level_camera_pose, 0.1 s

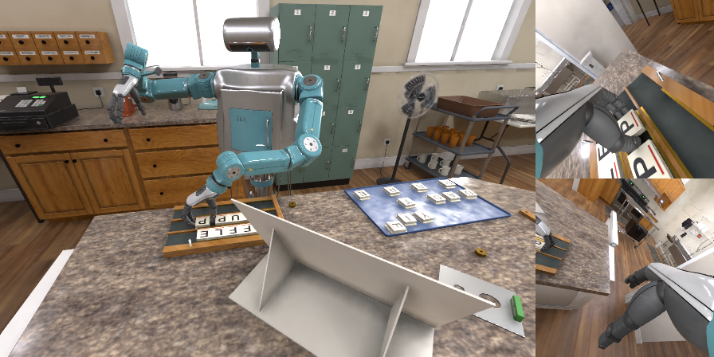R -500 228 899, 0 100 0, -34 0 -94, 96, tips 15 -12 123, 21 106 124, 4 106 125. L -217 506 645, 0 100 0, 98 0 17, 46, tips 14 -16 124, 21 -76 126, 4 -77 125. Base. Camera 542, 0 48 88, 100 1 0
R375557475500600500466500406096t500500500i500500500m500500500 L446626411500600500598500517046t500500500i500500500m500500500 B500500500

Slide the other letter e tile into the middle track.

L446626411500600500598500517051t500502500i500497500m500497500
